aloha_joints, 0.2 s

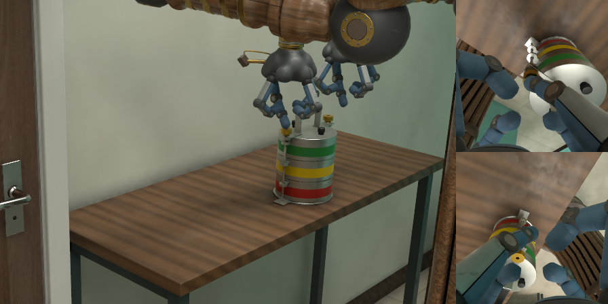R joints 82 90 -94 134 87 -88 -104, 473 -379 221, 0 0 -100, -92 40 0, 15, tips 0 0 178, 34 0 132, 0 34 132, -35 0 132. L joints 10 95 -99 113 91 -80 -87, 483 -128 210, 0 1 -100, 99 -16 0, 12, tips 0 -3 177, 34 0 132, 0 -34 132, -34 0 132. Torso joints 412. Camera -505 1327 711, 59 -74 -32, -77 -63 4
[0.174, 1.665, -1.723, 1.973, 1.595, -1.400, -1.511, 0.06, 0.000, -0.003, 0.177, 0.034, 0.000, 0.132, 0.000, -0.034, 0.132, -0.034, 0.000, 0.132, 1.428, 1.566, -1.636, 2.339, 1.519, -1.530, -1.818, 0.07, 0.000, 0.000, 0.178, 0.034, 0.000, 0.132, 0.000, 0.034, 0.132, -0.035, 0.000, 0.132, 0.412]

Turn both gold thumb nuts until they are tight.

[0.168, 1.657, -1.730, 1.972, 1.584, -1.397, -1.923, 0.14, 0.000, 0.013, 0.185, 0.035, 0.000, 0.133, 0.000, -0.034, 0.132, -0.035, 0.000, 0.132, 1.430, 1.577, -1.632, 2.340, 1.530, -1.525, -2.135, 0.08, 0.000, -0.001, 0.179, 0.035, 0.000, 0.132, 0.000, 0.034, 0.133, -0.035, 0.000, 0.133, 0.409]
